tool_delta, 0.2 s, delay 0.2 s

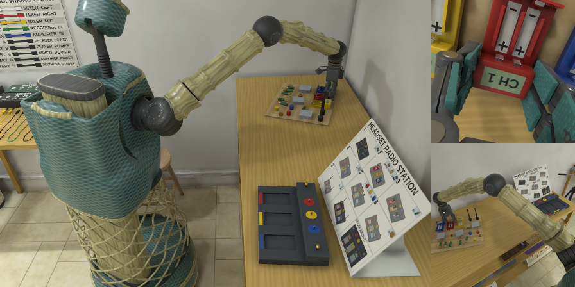R 539 862 1641, -1 100 0, 39 0 92, 55. Base. Camera 901, -3 57 82, 100 5 0

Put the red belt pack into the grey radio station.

R500500451500500500492 B500500500
